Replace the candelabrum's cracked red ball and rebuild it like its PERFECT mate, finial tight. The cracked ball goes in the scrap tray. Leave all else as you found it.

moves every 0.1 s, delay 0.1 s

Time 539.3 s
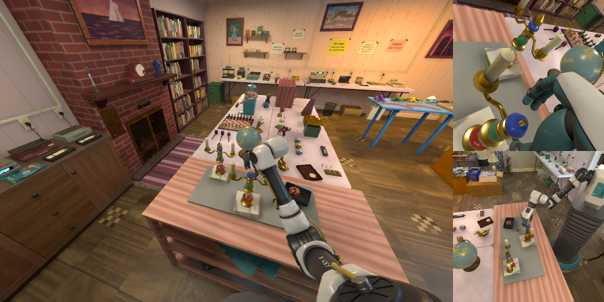C536 R534620383500600500462500593050t515515624i523580625m507579625r490540566l478539559e562618299

R532469524500496500500t500507499i500496499m500496499r500500499
R540474528500495500500t500499500i500499500m500499500r500500501
R542487526500494501500t500499500
R540501520501493500500
R534522511501493500500
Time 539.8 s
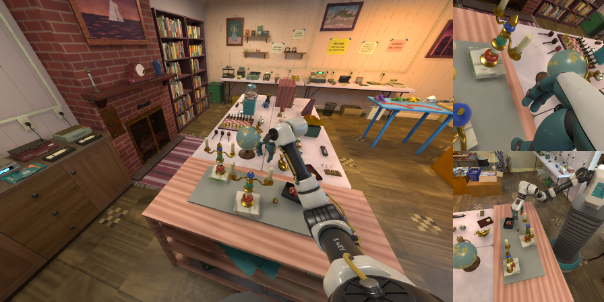C536 R552612395500600499454500589046t515516624i523578625m507577625r490540566l478539559e575604307

R528538502501493500500
R522550494500494500500
R518554490500495500500
R515556489500495500500
R514557489501495500500
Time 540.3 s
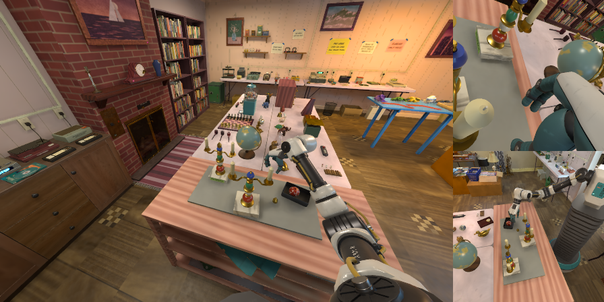C536 R564636394500600499445501583046t515516624i523578625m507577625r490540566l478539559e585606298

R514556489501495500500
R514556489500495500500
R514556489500495500500
R513555489500495500500
R511545490501496500500
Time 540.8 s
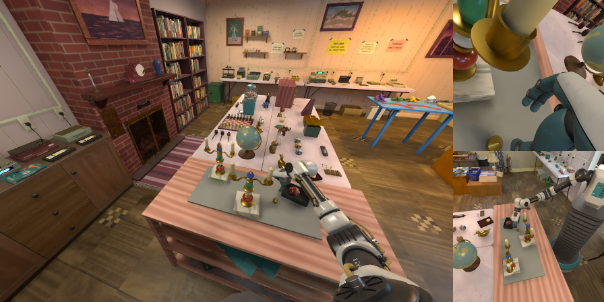C536 R571663389499600499438500579046t515516624i523578625m507577625r490540566l478539559e586610292

R508533492501497499500
R504517495
R501505498
R500498499500500500500
hold
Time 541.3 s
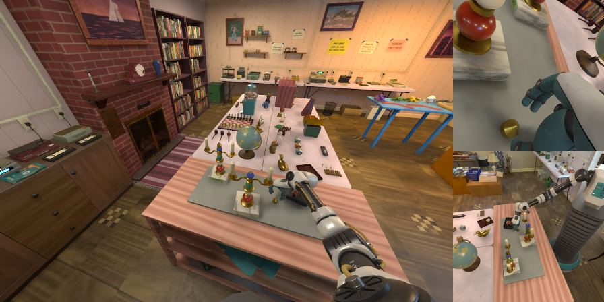C536 R574675387500600500435500576046t515516624i523578625m507577625r490540566l478539559e583613291

hold
R500515500
R500531500t500506500i500494500m500495500
R498532499t500512500i500488500m500489500
R498517500i500488500m500488500
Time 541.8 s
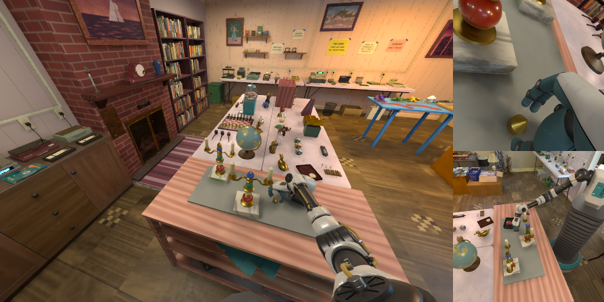C536 R574684387499600500435500576037t515521624i524572626m507572625r490540566l478539559e578614295

R499505499t500510500i500487500m500488500
Rt500501500i500494500m500495500
Ri500499500m499500500
Rt501507498i499498499m500498499r500500498l501500499
Rt502515496i499495498m500495498r500500497l501500497
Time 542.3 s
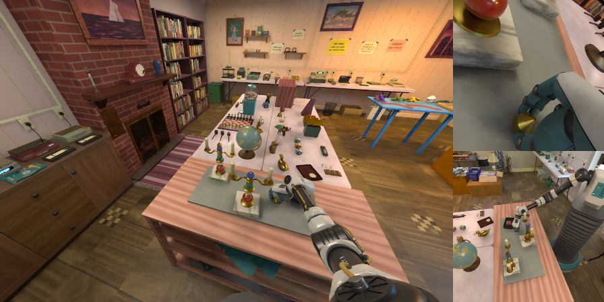C536 R574686387500600500435500576024t515526624i524564626m506565625r490540566l479539559e577614295

Rt502518495i499493497m500493497
R499498499t501516496r500500497
Rt501516496i499491498m499491497r500500497l500500498
Ri499491498l500500498
Rr500500497l500501498
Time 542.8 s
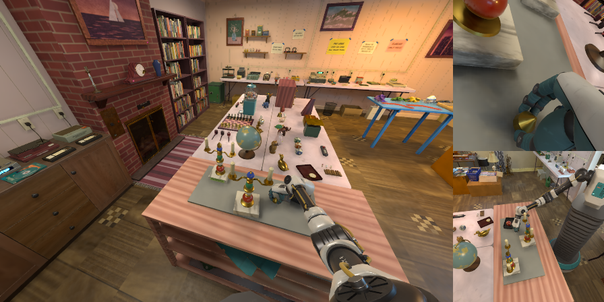C536 R574686387500600500435500576021t515528624i524563626m506564625r490540561l479540555e577614295

Rt501517495r500500497l501501498
R499490499
R498476500500499500500r500501497l500501498
R493461502500496500500
R485449504500492500500
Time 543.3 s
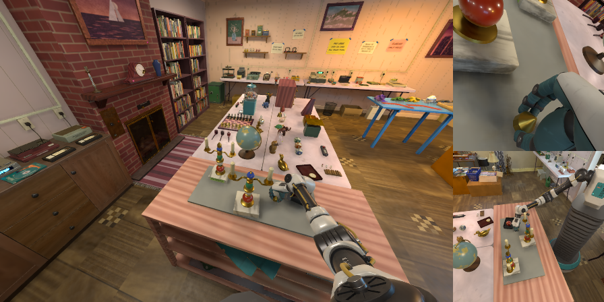C536 R573679388500600500434500575020t515528624i524562625m506564626r490541558l479541552e580614293

R477444507500488500500m500491496r500501499l500501499
R473443510500486500500
R471445511500486500500
R471445511500485500500r499501499l500500499
R471445509500485500500
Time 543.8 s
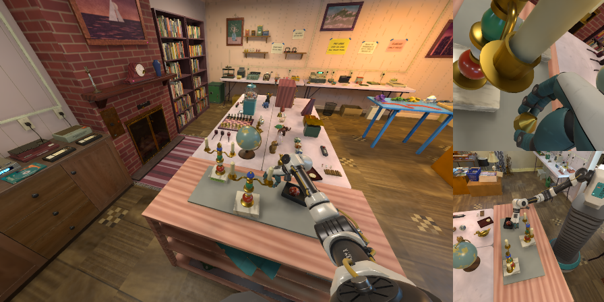C536 R561652393500600500419500558020t515528624i524562625m506564625r490542557l478542551e578608301

R470445507500485500500
R468446501500485500500
R466447494500484500500
R466450486500484500500
R465454478500484500500
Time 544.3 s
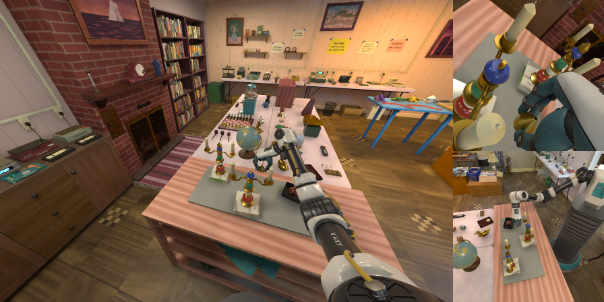C536 R546628394500600500407500536020t515528624i524562625m506564625r490542556l478542551e570602310

R468462473499485500500
R472471472499487501500
R479487477499491501500
R487503485500495500500
R494510492500498500500
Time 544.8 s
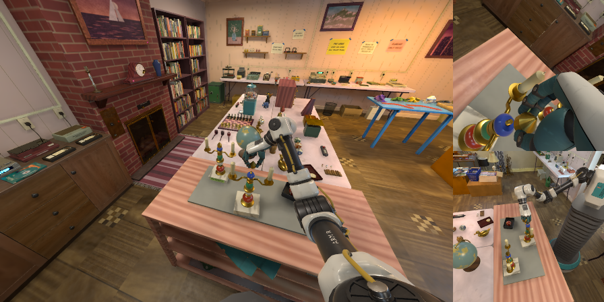C536 R533615383500600500401500516020t515528624i524562625m506564625r490542556l478542551e567602312

R498506497
R499501498
hold
Rt500516495r500501500
R499498498
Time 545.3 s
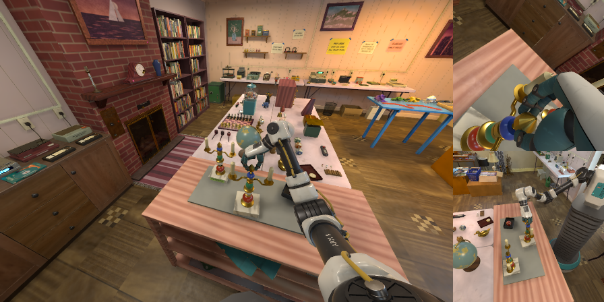C536 R532618382500600500401500515020t515528624i524562625m506564625r490542556l478542551e566604311

R499501497
R499505496
R499508496
R499509497
R499505498
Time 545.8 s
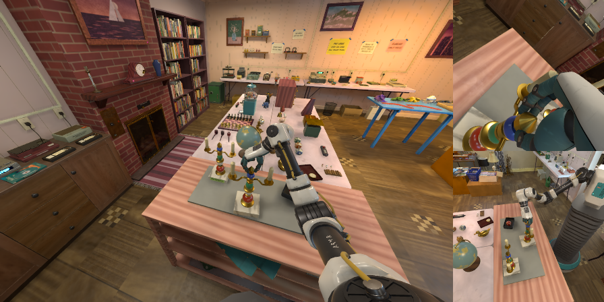C536 R532621381500600500401500515020t515528624i524562625m506564625r490543556l478542551e567606309

hold
hold
R500501499499520500500t501515496i499495498m500492497
R500501499499540500500t501514496
R500501498500552500500t501514497i499496499m500493497
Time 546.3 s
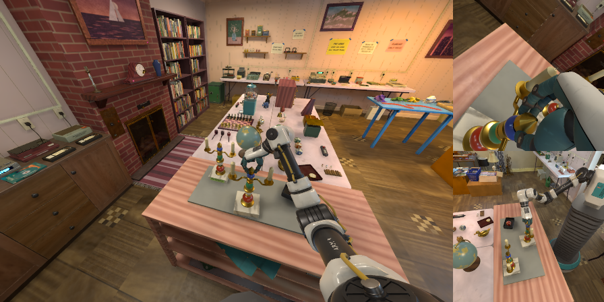C536 R532622381500600500408500538020t514528624i524561625m506564625r490543556l478542551e570609305

R500501498500554500500t501513497
R500501499500554500500
R500501499500554500500
R500501499499554499500t501511497
R501501499499554499500
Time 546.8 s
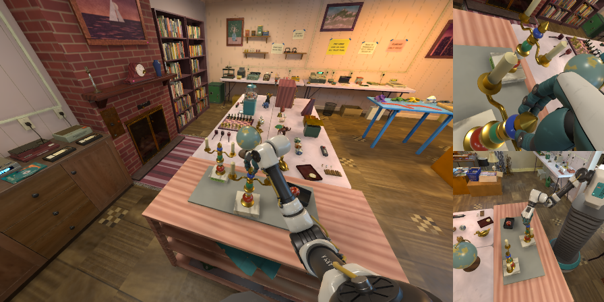C536 R532622381499600501465499594020t514529624i524562625m506565625r490543556l478542551e563619298

R501501498499555499500
R501501497499554499500
R501501497499554499500
R501501497499554499500t500508498i499496499m500494498
R501501496499554499500t500503500i500499500m500498500
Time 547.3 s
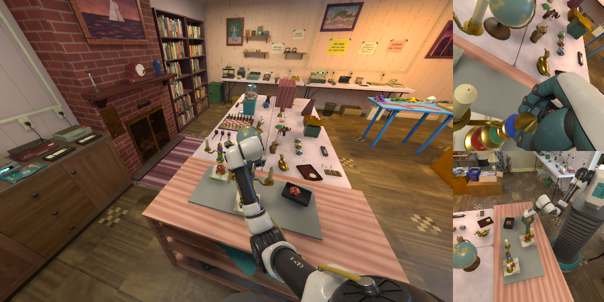C536 R533622382498600500561501579020t515528624i524562625m506565625r490543556l478542551e530621299

R501501496499551499500t500499500i500501500m500501500
R501500497499532498500t499497500i500503500m500503500
R500499498499510499500t499495500i500505500m500505500
R500498499500480500500t499494500i499508500m500506500r500498503l500498504
R499498499500457500500t500496500m500504500r500497504l500499503
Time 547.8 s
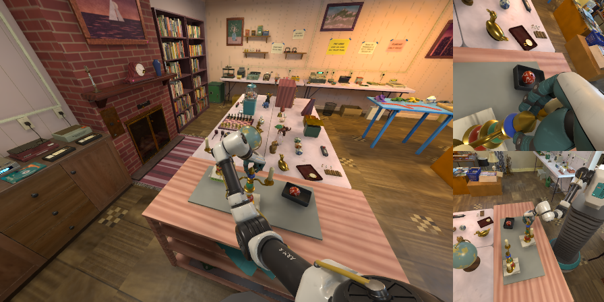C536 R533622381499600500585501552031t515523624i524568626m506570625r490543557l478542551e524617302

R499498499500444500500t500499500i499503500r500499505l501498506
R499498499501443500500r500499503l501500503
R499498499501444500500l500500503
R499498499501446500500r500500502l500500502
R499498499500446500500r500500502
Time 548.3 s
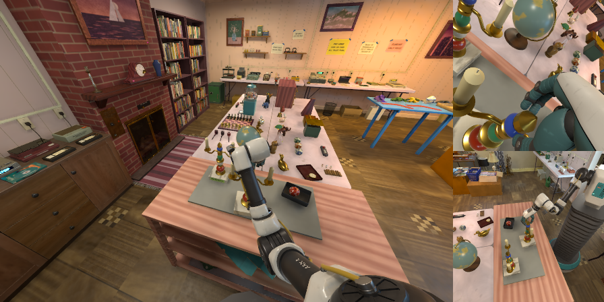C536 R533622382500600500515500599035t515522624i523571626m506572625r490540562l478540557e539623297

R498498498500447501500r500500502
R498498498500446501500r500500502l501500501
R499497498500444501500r500500502
R499498499499443501500r500500502
R499497499499442501500t500501500i500498500m500499500l500499501
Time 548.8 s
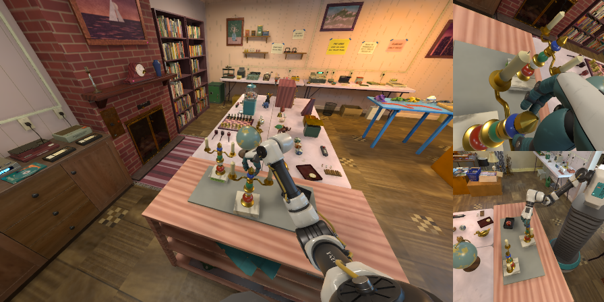C536 R532622382501600500422501563035t515522624i523571626m506572625r490540565l479540559e569613302

R499498499500442501500t500505500i500494500m500495500
R499497499500442501500
R499497499500456501500t500504500i500494500m500495500
R499497499500477501500t500499500i500494500m500495500
Ri500494500m500495500
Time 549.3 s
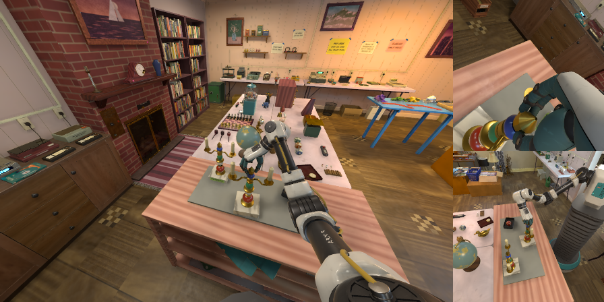C536 R532622381500600500400500490026t515525625i523565626m506566625r490540566l478539560e562603313

Ri500499500m500495500
R500498498500515499500m500495500
R501499499500537499500t500505499i500495498m500499499
R501499498500553499500t501510498i499493498m500498498r500500498l501500498
R501498498500558500500t502514497i499491498m499495497r500500497
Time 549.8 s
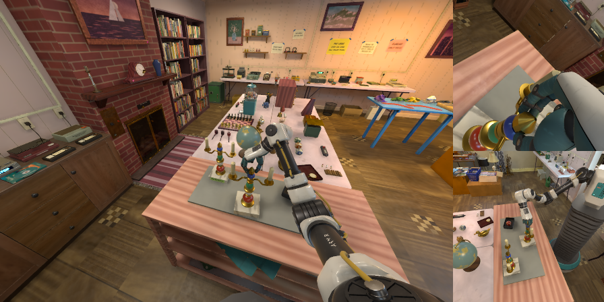C536 R532622381500600500402501518023t514525624i524563626m507563626r490540566l478539559e566605310

R500498499501558500500m499493497l501500497
R499498499501557500500i499490497r500500497
R499498499501557500500i498490497r500500497l501500497
R499498499500555500500
R499498498500554500500r500500497l500500498
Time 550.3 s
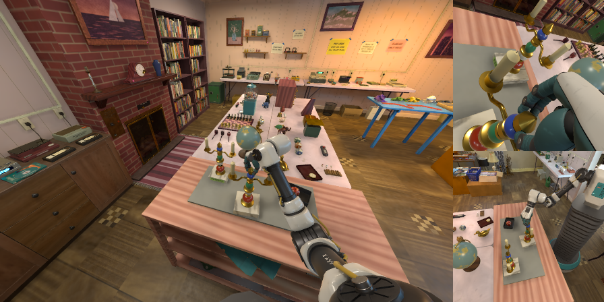C536 R532622382499600500469500595021t514526624i524562626m506562625r490540561l479539555e558621298

R500498498500554499500l500500498
R500498498500555499500
R500498498500556499500t503512497r500501498l500501498
R499498498500558499500t502508498i499493498m500496499
R499498498499559499500t500502500i500498500m500499500r500500501l500500501
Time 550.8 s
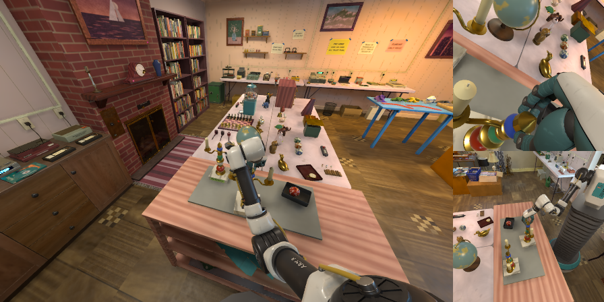C536 R533622382499600500551501586021t515526624i524562626m506562625r490540558l479540553e535623298

R499498498499553499500t500499500i500501500m500501500
R499498498500533499500t500497500i500504500m500503500
R499498498500507499500t500495500i500507500m500507500
R499498498500477499500t501494500i499510499m500508500r500500502l500500502
R500498498500455500500t500498500i499506499m500506500r500501503
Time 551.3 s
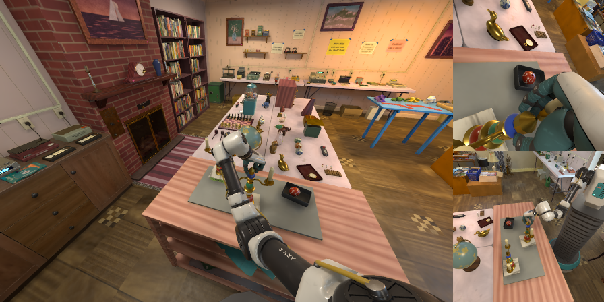C536 R533622381500600500588500548031t514522624i524568626m506568625r490540560l479539554e523616303

R500498498500444500500t500501500r500500504
R499498499501443500500r500501503l500500502
R498498499501444500500t500502500i500499500r500500502
R498498499500446500500r500500502l500500502
R499498499500446500500
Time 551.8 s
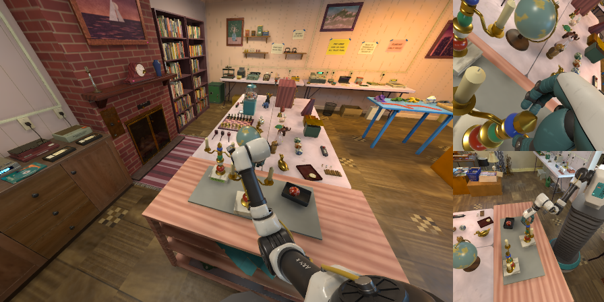C536 R533622382501600500504500600035t515522624i523571625m506572625r490540564l478539557e545623297

R499498499500447501500r500500502l501500502
R499498498500446501500
R498497498500444501500
R498497498499442501500
R499497499499443502500t500502500i500498500m500498500
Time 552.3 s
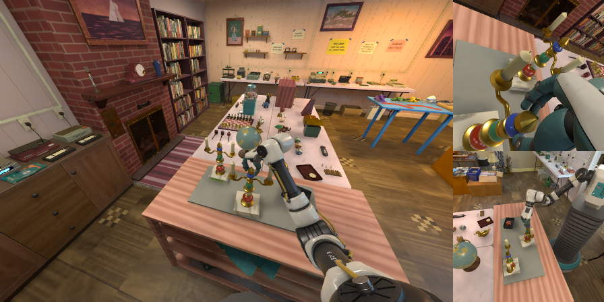C536 R532622382501600500427501569035t515522624i523571625m506572625r490540566l479539559e567616300

R499498500500443502500t500505500i500496500m500495500
R499498499500443501500i500496500
R498497498500458501500t500504500i500496500m500495500
R498497498500479501500t500504500i500496500m500495500
Rt500500499i500496500m500495500
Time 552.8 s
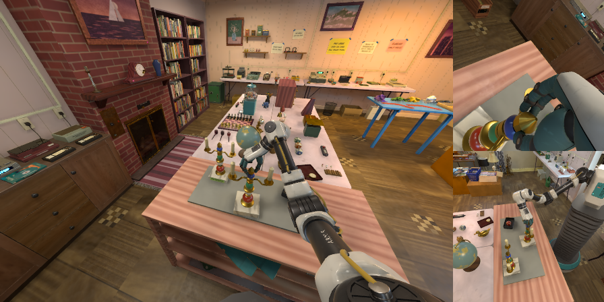C536 R532622381500600500401499489025t515525625i523566625m506565625r490540566l479539559e562602314

Rt499500500i500496500m500495500
Ri500495500m501500500
R500498499t500501500i500499500m500499499
Rt500507498i500499499m500497498r500500499
R502499499t501511498i500497499m500494498r500500497l500500498
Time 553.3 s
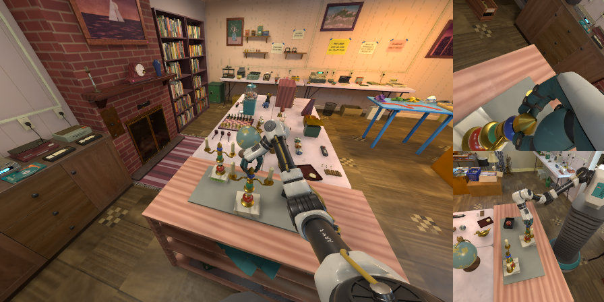C536 R532622381499600500401499488024t515524625i524563626m506564626r490540566l479539559e561602314

hold
R501498499i499495499m500494498r500500497l501500497
Rt500509498i499494498m499492497r500500497
Rt500510497i499493498l501500498
Rt500511497m500491497r499500497l500500498
R500498499500506499500m500492497r499500497l500500498
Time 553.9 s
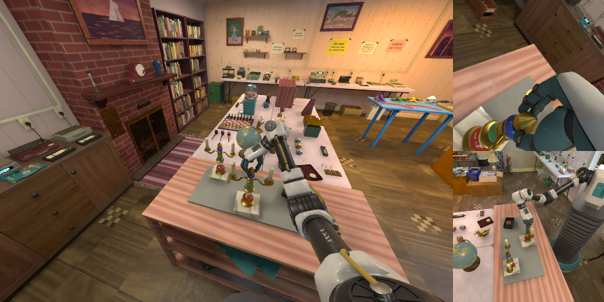C536 R532622381499600500401499488021t516527624i524563625m506564626r491540561l479539555e562602314

R501499499500527499500l500500498
R501499499500547499500r500501497l500501498
R501498499501557500500
R501498499501558500500
R500498499500558500500t501511497r500501499l500501499
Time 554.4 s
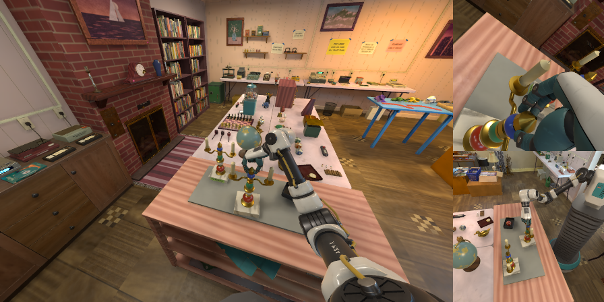C536 R533622382500600500413500548021t516528624i525563626m506564625r490541558l479540552e570609305

R500498499500556500500
R500498499500556500500
R500498499501554499500r500501499l500501499
R500498499500553499500
R501498498500553499500
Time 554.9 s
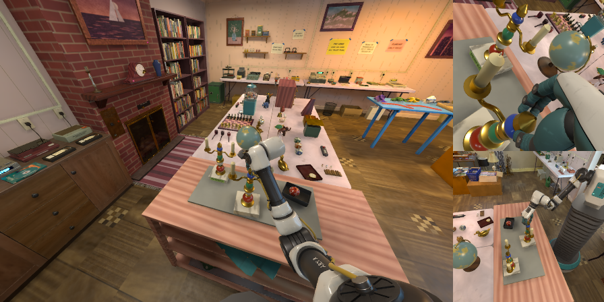C536 R533622382499600500489500599021t516527624i525563625m506563625r490542557l478542551e555622297

R501498498500554499500
R501498498499556498500t500511498i498494498m500494498r499501499
R501498498499558498500t500505499i499497499m500497499r500501500
R500498498500558499500t500499500i500501500m500501500r500499500
R500498498500542499500t500498500i500503500m500503500r500499500
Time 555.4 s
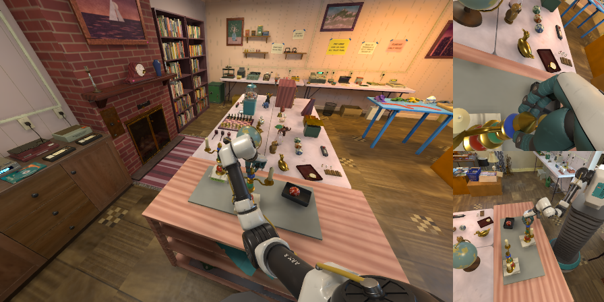C536 R533622382499600500582501557023t516526624i524563625m506563625r490543556l478542551e525618301

R500498498500518499500t500496500i500505500m500505500
R500498499500487500500t500494500i500508500m500508500r500500503l500499501
R500498499500462500500i500506500m500506500r500499504l501497503
R500498499501447500500t499500500r500499508l501498506
R500498499501442500500l500499504
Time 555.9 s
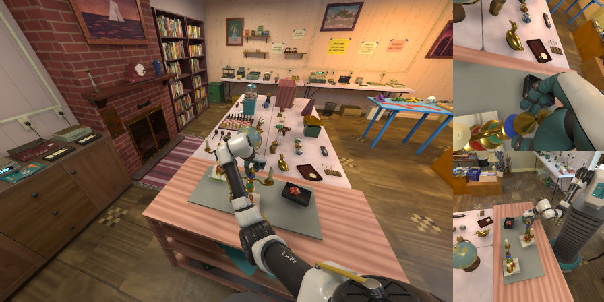C536 R533623382500600499572501570037t516520624i524571625m506571625r490541559l478540553e526618301

R499498499501443500500i499500500l500500502
R499498499500445500500r500500502l500500502
R498498499500447500500r500500502
R498498499500447501500
R498498498500446501500l500500502
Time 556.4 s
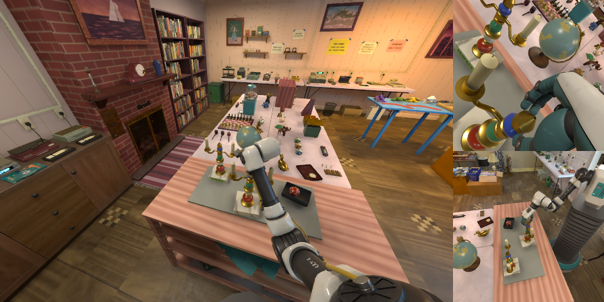C536 R533623382501600500485501599035t515522624i523572625m506572625r490541565l478540558e550623297

R499497498500445501500
R499497498500443501500
R499497499500442502500
R499498499499442502500t500505500i500495500m500495500
R499498499499442501500
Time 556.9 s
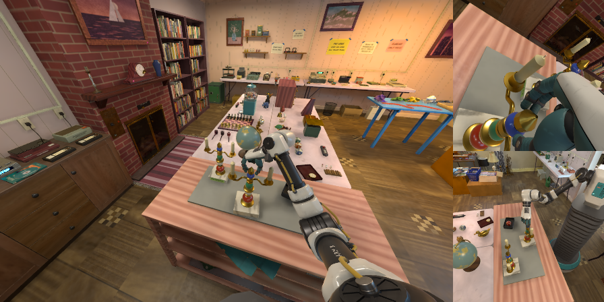C536 R532623382501600500406501533033t515523624i523571625m506571625r490541566l478540559e569609306

R498497499500450501500t500505500i500495500m500495500
R498497498500470501500t500504500i500499500m500495500
Rt500499500i500501500m500495500
Rm500495500
R500498498501509500500t500504499i500498500m500499499
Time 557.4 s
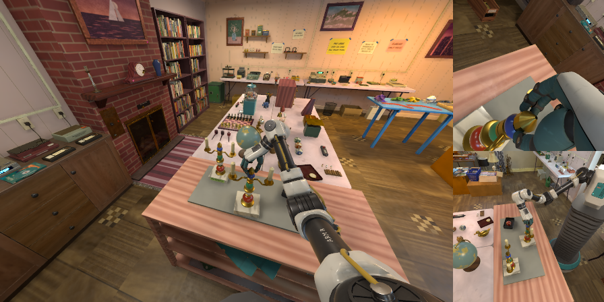C536 R532622381500600499401499487026t515525625i523568625m506564626r490541566l478540559e561602314

R500498499500530499500t500510498i500495499m500497498r500500498l501500499
R501499499500549499500t501514497i499493499m500495497r500500497l501500497
R500498499500557500500t501513497i499494498m500492497
R499498499501557500500t501510497m500492497r500500497
R499498500501556500500t501511497r500500497l501500498
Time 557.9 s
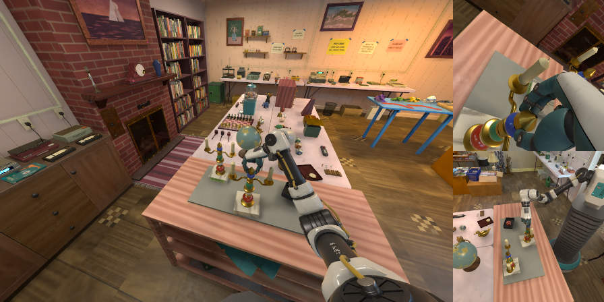C536 R533623382500600499414501551022t515529624i523565625m506565625r490541563l479540557e570609305

R499498500501556500500l501501498
R499498500500555500500r500500497l500500498
R500498500500554500500t500512497l500500498
R500497500500554500500
R500497499500554499500t500513497r500501497l500501498
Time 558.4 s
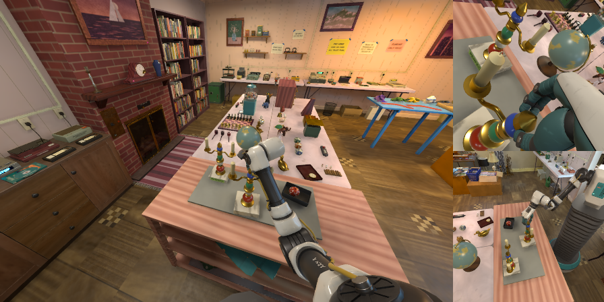C536 R533623382499600500491500600022t516527624i523565625m507564625r490540559l479540554e555622297

R500498500499555499500
R501498500499556499500t500511497i500496499m499495498
R501498499499558499500t500505499i500499500m500498499r500500501
R501497499499557498500t501500500i500501500m500501500l500499501
R500497499499540498500t501498500i500504500m500503500
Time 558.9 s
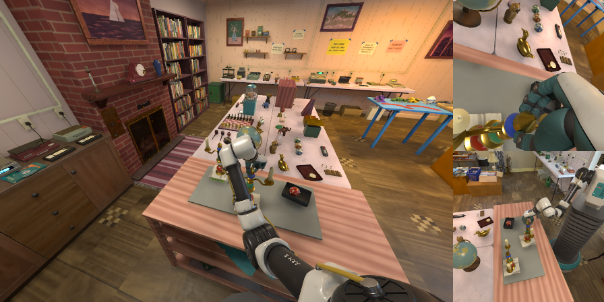C536 R533623382499600500583501556024t515525625i524564625m506564625r490541558l479541552e525618302

R500498499500516499500t501496500i500506500m500505500r500499501
R500499498500485500500i500504500m500505500
R500499498500460500500
R499498498500446500500i500501500m500503500r500500502l501500502
R499498499500443500500l500500503
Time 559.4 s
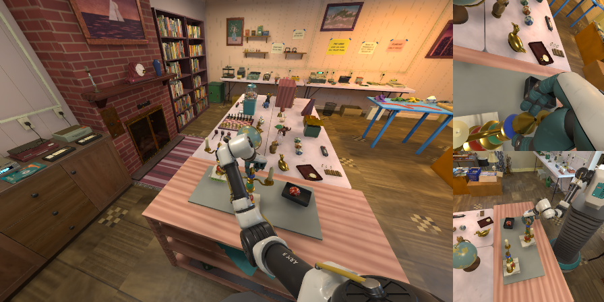C536 R534623382500600500570500571033t516522625i524569625m506570625r491540559l478540553e526619300

R498498499500443500500t499500500i500501501r500500502l500500503
R498498499500445500500i500501501r500500502l500500503
R498498499500447500500
R499498499500447501500i500501500r500500502
R498499498500446501500r500500502l500500502
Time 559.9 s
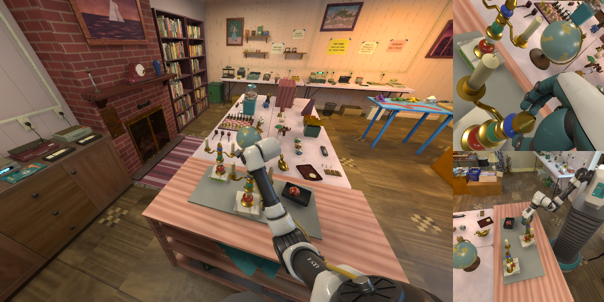C536 R533623382501600500473500596035t515522625i524571626m506571625r491540562l478540557e557621297

R499498498500444501500
R499498498499443501500r499500502
R499497499499442501500r499500502
R499498499499442501500t500506500i500495500m500495500l501499501
R499498499500442501500r500500501
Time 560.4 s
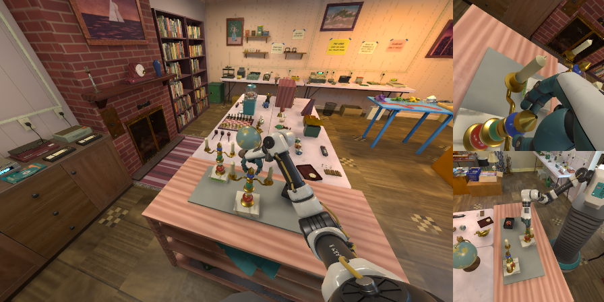C536 R532623382501600500409501541035t515522625i524571626m506571625r490540565l478540559e569611304

R499497498500452501500t500506500i500494500m500495500
R498497498500472501500t500505500i500494500m500495500
Rt500501500i500494500m500495500
Ri500499499m500495500
Rt500505499i500497499m500499500
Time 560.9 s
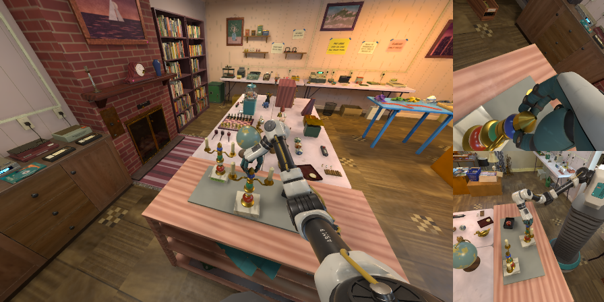C536 R532622381500600500401500488023t515526625i524564626m506564626r490540566l479539560e561602314

R500499498500503500500t501511497i499495498m500498498r500500499l500500498
R501499499500521500500t501515496i499493498m500496497r500500497
R501499499500542500500t501512497i499494499m500496498l501500497
R500498499500555500500r500500497
R499498499500557500500t501512497i499492498m499494498r500500497l501501497
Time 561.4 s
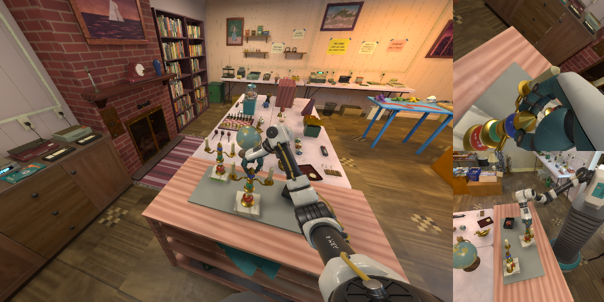C536 R533623381500600500403500525022t515528624i524565626m507565625r490540563l479539557e567606309

R499498499500557500500t502513497m499493498
R499498499501557500500i498491497r500500497l500500498
R499498500501555499500t502514497r500501497l500500498
R500498500500554499500l500500498
R500498499500554499500t502515496r500501498l500501498
